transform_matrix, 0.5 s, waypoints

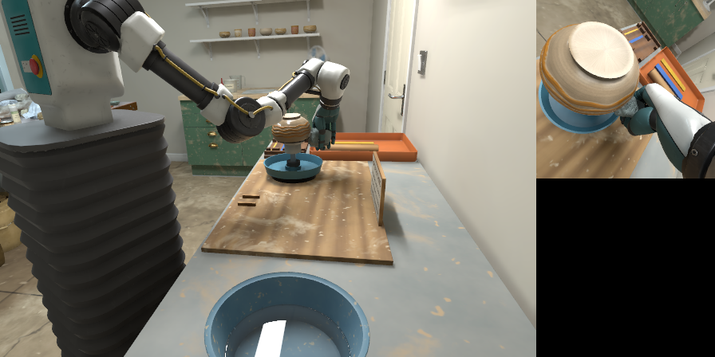R 515 -385 113, -17 -13 -98, 71 68 -21, 0, tips 15 47 121, 23 58 125, 4 57 125, -12 53 121, -27 55 109. Base. Camera -405 -890 412, 73 58 -36, 60 -80 -5
matrix: -0.688 0.706 -0.170 0.515 0.726 0.675 -0.131 -0.385 0.023 -0.213 -0.977 0.113; gripper: 0.000; thumb: 0.015 0.047 0.121; index: 0.023 0.058 0.125; middle: 0.004 0.057 0.125; ring: -0.012 0.053 0.121; little: -0.027 0.055 0.109
base: 0.000 0.000 0.000

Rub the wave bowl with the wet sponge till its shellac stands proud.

matrix: -0.831 0.547 -0.095 0.555 0.555 0.809 -0.195 -0.348 -0.029 -0.215 -0.976 0.126; thumb: 0.018 0.066 0.111; index: 0.020 0.041 0.118; middle: 0.005 0.049 0.121; ring: -0.012 0.052 0.121
